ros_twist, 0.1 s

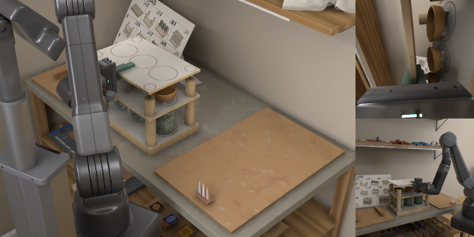R 509 184 243, 94 -34 -2, -2 1 -100, 10. Base. Camera -771 -671 1142, 72 38 -58, 47 -88 1

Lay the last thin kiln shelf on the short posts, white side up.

twist: {linear: {x: -0.002, y: -0.001, z: -0.006}, angular: {x: 0.00, y: 0.00, z: 0.00}}
gripper: {position: 0.000}
cmd_vel: {linear: {x: 0.000, y: 0.000}, angular: {z: 0.00}}
